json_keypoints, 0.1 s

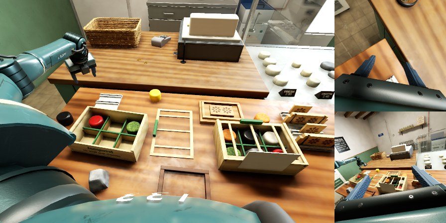R 379 -344 1208, 63 77 -7, 77 -63 -5, 110. L 474 711 956, 13 37 -92, 94 -34 0, 77. Base. Head 30 46. Camera 99 40 1399, 60 35 -72, 50 -87 0
{"right": {"points": [303.6, -436.5, 1216.7, 328.7, -302.5, 1211.5, 429.3, -384.6, 1205.2]}, "left": {"points": [458.0, 667.2, 1065.9, 519.5, 694.8, 955.5, 428.7, 728.0, 955.5]}, "base": [0.0, 0.0, 0.000], "head": [0.522, 0.801]}

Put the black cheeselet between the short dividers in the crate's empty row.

{"right": {"points": [303.6, -436.5, 1216.8, 328.7, -302.5, 1211.6, 429.2, -384.6, 1205.3]}, "left": {"points": [457.9, 667.1, 1065.8, 519.4, 694.9, 955.4, 428.5, 728.0, 955.5]}, "base": [0.9, -2.7, 0.005]}
